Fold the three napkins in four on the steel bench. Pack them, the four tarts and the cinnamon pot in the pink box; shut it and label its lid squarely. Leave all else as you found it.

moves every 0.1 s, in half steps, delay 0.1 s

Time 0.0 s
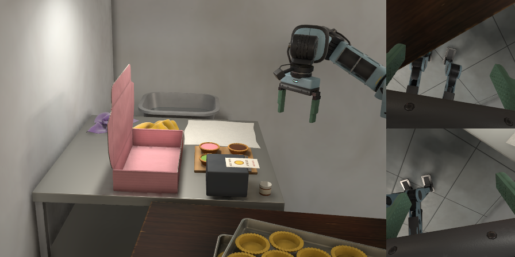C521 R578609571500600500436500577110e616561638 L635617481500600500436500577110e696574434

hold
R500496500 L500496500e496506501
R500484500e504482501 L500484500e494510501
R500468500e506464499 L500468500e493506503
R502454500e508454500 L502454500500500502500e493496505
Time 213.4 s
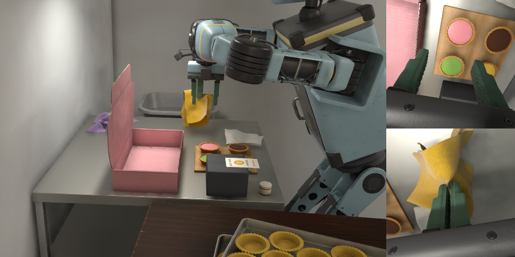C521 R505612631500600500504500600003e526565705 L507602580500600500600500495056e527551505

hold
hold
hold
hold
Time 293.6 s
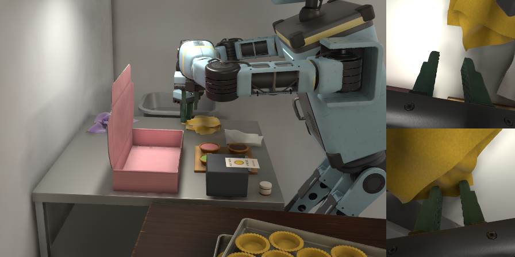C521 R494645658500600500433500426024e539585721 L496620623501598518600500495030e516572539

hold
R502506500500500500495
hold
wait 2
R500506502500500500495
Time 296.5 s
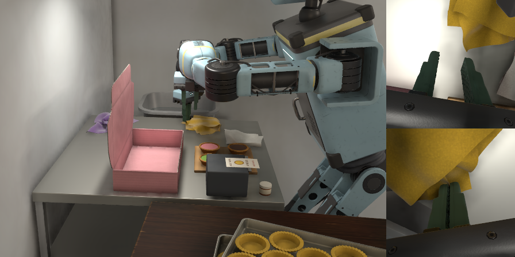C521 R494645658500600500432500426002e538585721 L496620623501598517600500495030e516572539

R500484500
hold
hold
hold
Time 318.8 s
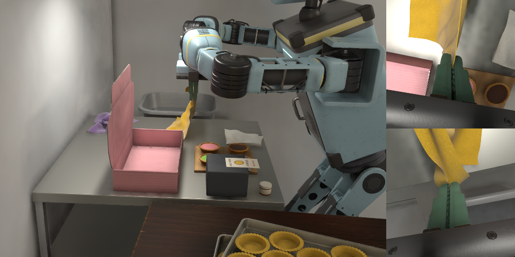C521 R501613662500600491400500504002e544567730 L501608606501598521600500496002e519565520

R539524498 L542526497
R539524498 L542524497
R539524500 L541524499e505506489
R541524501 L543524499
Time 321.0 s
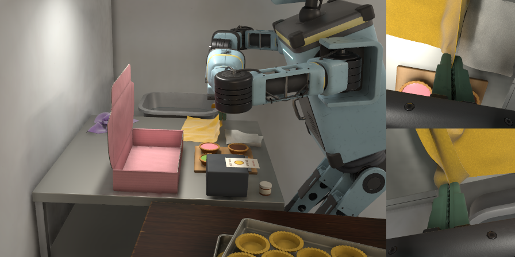C521 R525627661499600491400500504002e553574738 L523623605501598521600500495002e521573516

R481508504 L465504502e498496502
R480508506e496496499 L465506502e498494502
R480508506 L467508501500500500500
R480508506 L467508501500500498500
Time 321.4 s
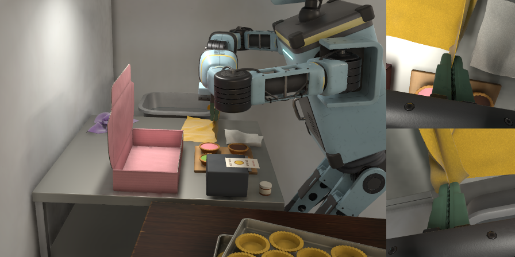C521 R521629662500600491400500504002e552574737 L516624606501598521600500495002e521573517

R478512505 L467512503499502494500
R476514505 L465514502498502491500
R476514505 L465516502498500491500
R478514505 L467518503498500491500
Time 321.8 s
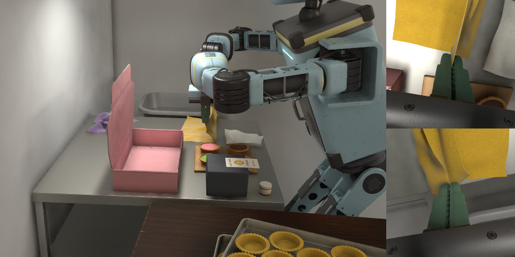C521 R516631663499600491400500504002e551575736 L509627607506598520600496494002e520575519

R479514504 L469520501498502491500
R479516504 L471520502498502489500
R481516504 L473520502500502492500
R483516504502502500500 L473520502500502492500
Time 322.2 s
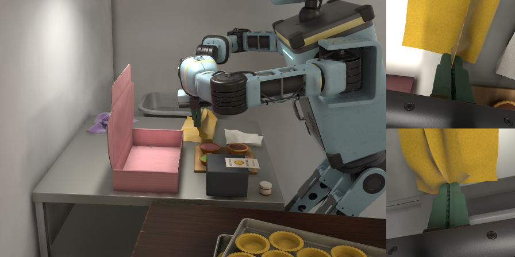C521 R511634663499600491400500504002e550576735 L502631608513597518599488493002e519577524

R481518504502504500500 L475522503500502492500
R481520504502504500500 L475524503498502491500
R481520504502506500500 L475526503498502491500
R483518504504506499500 L477526501500502492500
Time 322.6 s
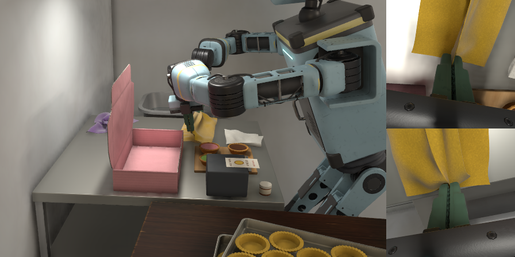C521 R507638664499600492400500506002e548578734 L497636608519597517598482492002e519580528

R485516503504506499500 L479524502500502492500
R487516501 L484520500499502494500
R489512502502504500500 L487514501499502496500
R493508503 L492510500499500496500
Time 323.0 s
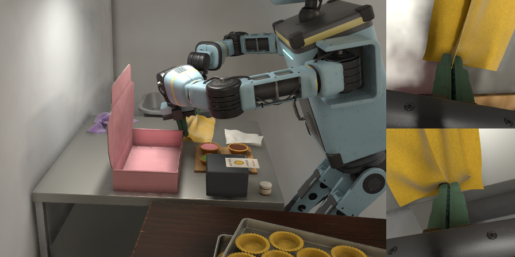C521 R504642664499600494400500510002e546579732 L493641609526595517597476490002e518583533

L494506499
L498502500500500500500
hold
hold
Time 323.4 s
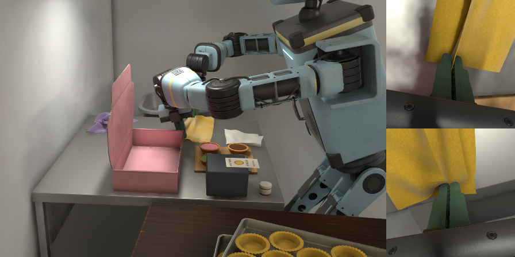C521 R503643665499600495401500511002e546580731 L491642609527595516596474490002e518584535

R503502505 L496502499
R505504507 L492502498
R506504510 L492502500
R506502510500500500510 L492502500500500500510
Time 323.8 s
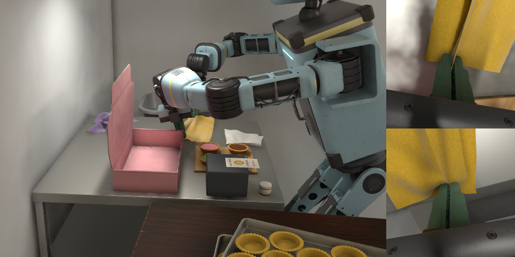C521 R503643665499600494401500511002e547580732 L491643609527595516596474490002e518584536

R505502507502500500508 L492500498500500500508
R502502502502500500510 L492500498500500500513
R498500498 L494500501
R496498499500500500508 L493500503500500500507
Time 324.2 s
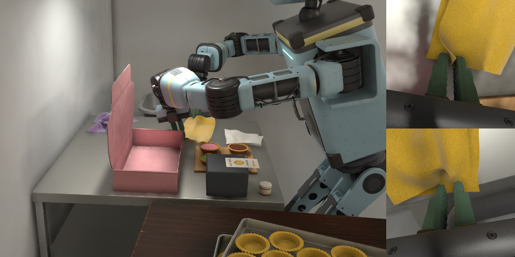C521 R504643666499600495401499511016e548580733 L489643609527595516596474490012e518584537

L485498503e497490512
R498498500500500500508 L479498504
R496500499 L477498503
R496498501 L479496504500498500504
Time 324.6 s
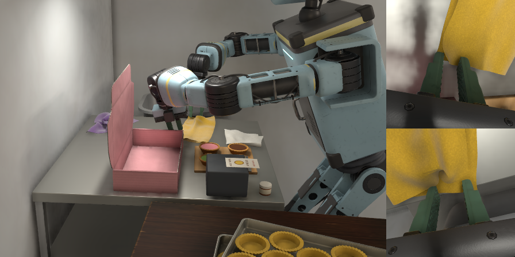C521 R504643666499600495401499511032e547580732 L485643610527595516596474490019e517582540

R496486501500498500500 L489484504501496506500
R496472501500494500503 L500472502499494512504
R496458499500490500500 L508460500498490518500
R494448499500486500500e494470499 L512452501499486522503
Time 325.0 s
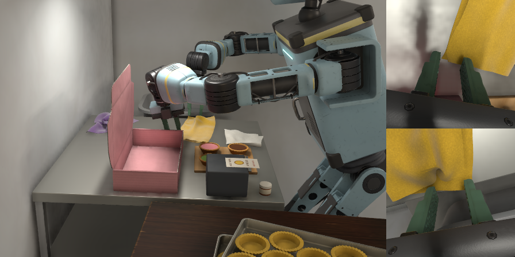C521 R503640666499600495400500509035e547578732 L483639610523596517597478492027e517581539

R492448500500482500500 L515452499498484526500
R492456500500482498503 L518460500499482524503
R490470498498480498500 L524472503499478514500
R485480495498478500500 L528480504499474506500
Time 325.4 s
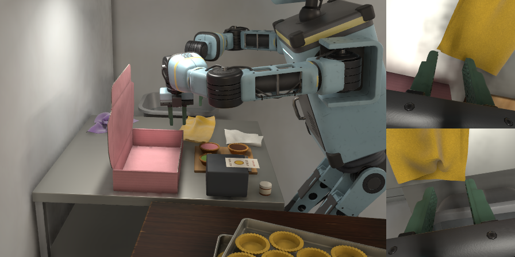C521 R501629666500600495400500495038e545572732 L487629610501598517600497506033e518574529

R482486490498474498500 L533484507500470502500e500486490
R479486485497472497503 L541486511500470500505e499486494
R476486480497470497500 L544488514500470500500e500490500
R474488480496468499500 L546488516500468500503e499492504
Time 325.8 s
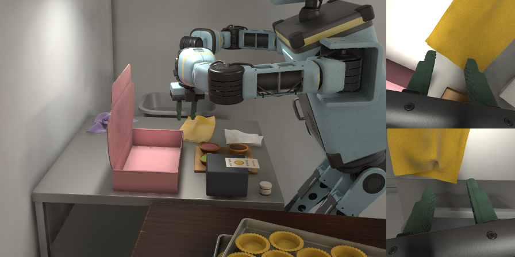C521 R498626664503600493402501478041e543572729 L494626612496598517597499525038e518571528

R475490476496466499500 L547492519500468500500
R477494474497464497503 L547494519500468500500
R479492475497466497500 L541492519500470500500
R483494476497466497500 L536494520500470500505
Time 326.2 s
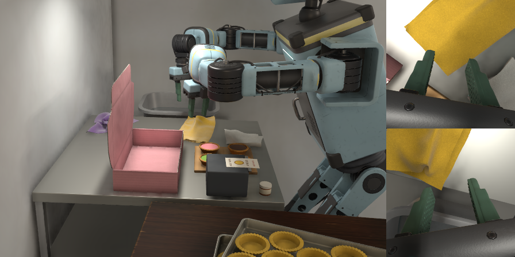C521 R492624659506599491411501454044e538571723 L504624616492598516588500548041e517570530

R487496477496468499500 L528496521500470500500
R491498476496470499503 L522498519500472500500
R497500477498470500500 L517500518500472500500
R501500478498470498500e486494479 L512500519500472500500
